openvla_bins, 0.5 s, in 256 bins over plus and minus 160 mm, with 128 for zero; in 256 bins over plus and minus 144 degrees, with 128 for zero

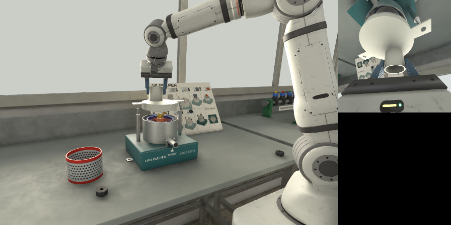R -51 -86 761, -6 74 67, -100 -1 -8, 54. Camera 332, 2 -98 -21

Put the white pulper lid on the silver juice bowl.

129 133 128 128 128 128 111
